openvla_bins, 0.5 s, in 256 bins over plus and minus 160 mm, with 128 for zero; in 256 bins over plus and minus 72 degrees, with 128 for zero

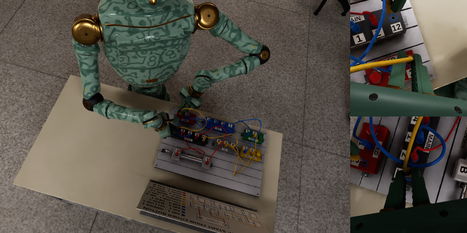R -3 63 1270, 48 25 84, 22 89 -39, 10. L 34 -24 1301, -44 68 58, -70 -67 25, 10. Base. Camera 2083, 9 -42 -90

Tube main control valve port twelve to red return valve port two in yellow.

126 126 129 128 128 128 0 127 125 136 129 128 128 0 128 128 128
